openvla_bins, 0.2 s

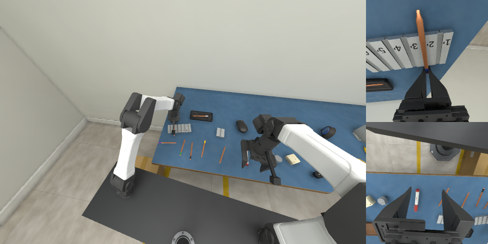R 308 206 544, 0 66 75, -97 -17 15, 75. L -66 6 873, -9 23 97, -99 3 -10, 7. Camera 701, 0 -63 -78

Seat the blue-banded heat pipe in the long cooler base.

128 128 128 128 128 128 255 128 130 127 131 130 126 7
